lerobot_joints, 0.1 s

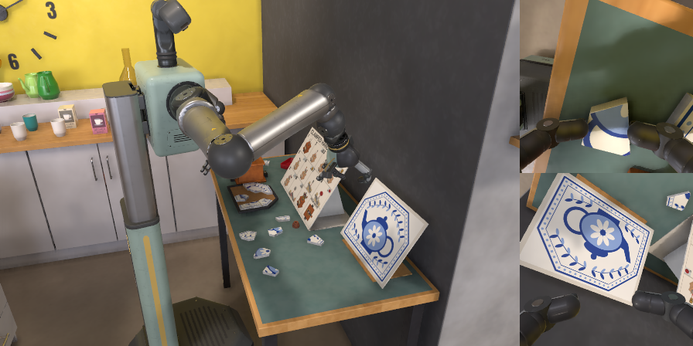R joints 114 97 -97 117 -78 3 -9, 466 -481 343, 45 14 -88, -47 88 -10, 41, tips 0 -30 130, 23 100 132, 0 28 131, -23 102 129. L joints 79 78 -124 105 -46 -9 -62, 338 447 7, -2 -7 -100, 100 9 -2, 30, tips 0 26 129, 23 -97 134, 0 -22 130, -23 -97 134. Torso joints 831. Base. Camera -192 -1390 903, 33 83 -44, 92 -38 -3
{"right_j1.pos": 114.4, "right_j2.pos": 97.3, "right_j3.pos": -97.5, "right_j4.pos": 116.8, "right_j5.pos": -78.1, "right_j6.pos": 3.3, "right_j7.pos": -8.7, "right_grip.pos": 32, "right_thumb_x.pos": 0.0, "right_thumb_y.pos": -30.4, "right_thumb_z.pos": 129.6, "right_index_x.pos": 23.0, "right_index_y.pos": 100.0, "right_index_z.pos": 131.5, "right_middle_x.pos": 0.0, "right_middle_y.pos": 28.2, "right_middle_z.pos": 130.8, "right_ring_x.pos": -23.0, "right_ring_y.pos": 102.5, "right_ring_z.pos": 128.9, "left_j1.pos": 79.3, "left_j2.pos": 78.1, "left_j3.pos": -124.2, "left_j4.pos": 105.1, "left_j5.pos": -45.9, "left_j6.pos": -8.5, "left_j7.pos": -62.3, "left_grip.pos": 24, "left_thumb_x.pos": 0.0, "left_thumb_y.pos": 26.2, "left_thumb_z.pos": 128.9, "left_index_x.pos": 23.0, "left_index_y.pos": -97.1, "left_index_z.pos": 134.0, "left_middle_x.pos": 0.0, "left_middle_y.pos": -21.9, "left_middle_z.pos": 130.3, "left_ring_x.pos": -23.0, "left_ring_y.pos": -97.1, "left_ring_z.pos": 134.0, "t1.pos": 830.7, "forward.pos": 0.0, "left.pos": 0.0, "turn_left.pos": 0.0}

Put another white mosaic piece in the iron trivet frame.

{"right_j1.pos": 114.4, "right_j2.pos": 97.3, "right_j3.pos": -97.5, "right_j4.pos": 116.8, "right_j5.pos": -78.2, "right_j6.pos": 3.3, "right_j7.pos": -8.7, "right_grip.pos": 32, "right_thumb_x.pos": 0.0, "right_thumb_y.pos": -30.2, "right_thumb_z.pos": 129.7, "right_index_x.pos": 23.0, "right_index_y.pos": 103.5, "right_index_z.pos": 128.0, "right_middle_x.pos": 0.0, "right_middle_y.pos": 28.3, "right_middle_z.pos": 130.8, "right_ring_x.pos": -23.0, "right_ring_y.pos": 102.5, "right_ring_z.pos": 128.8, "left_j1.pos": 79.9, "left_j2.pos": 78.8, "left_j3.pos": -123.8, "left_j4.pos": 105.9, "left_j5.pos": -46.9, "left_j6.pos": -8.6, "left_j7.pos": -62.3, "left_grip.pos": 12, "left_thumb_x.pos": 0.0, "left_thumb_y.pos": 19.2, "left_thumb_z.pos": 125.9, "left_index_x.pos": 23.0, "left_index_y.pos": -96.1, "left_index_z.pos": 134.0, "left_middle_x.pos": 0.0, "left_middle_y.pos": -11.9, "left_middle_z.pos": 126.4, "left_ring_x.pos": -23.0, "left_ring_y.pos": -96.1, "left_ring_z.pos": 134.0, "t1.pos": 830.8, "forward.pos": 0.0, "left.pos": 0.0, "turn_left.pos": 0.0}
